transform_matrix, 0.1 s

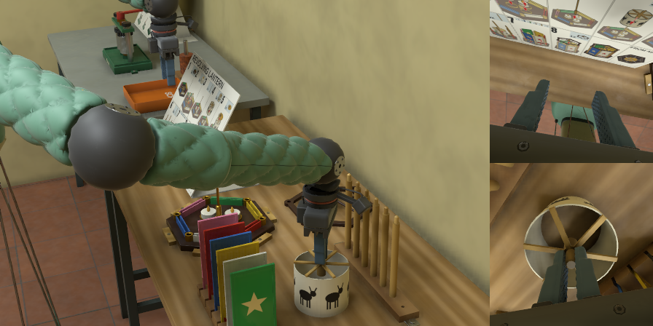R 720 -517 111, 0 0 -100, -57 -82 0, 11. L 607 223 272, 0 0 -100, 0 -100 0, 50. Base. Camera 192 -1670 920, 28 86 -43, 94 -33 -4
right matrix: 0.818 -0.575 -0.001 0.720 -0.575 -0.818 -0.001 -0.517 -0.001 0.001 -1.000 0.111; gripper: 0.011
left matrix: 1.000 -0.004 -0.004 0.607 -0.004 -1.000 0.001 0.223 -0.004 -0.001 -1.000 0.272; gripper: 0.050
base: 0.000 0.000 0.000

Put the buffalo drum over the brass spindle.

right matrix: 0.818 -0.575 -0.001 0.719 -0.575 -0.818 0.000 -0.517 -0.001 0.001 -1.000 0.113; gripper: 0.000
left matrix: 1.000 -0.004 -0.003 0.606 -0.004 -1.000 0.000 0.223 -0.003 0.000 -1.000 0.272
